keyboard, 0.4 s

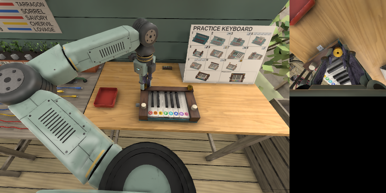R -1 413 404, 0 100 0, 61 0 79, 25. Base. Camera 496, 0 78 62, 100 0 0

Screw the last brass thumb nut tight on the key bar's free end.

> e51 x25
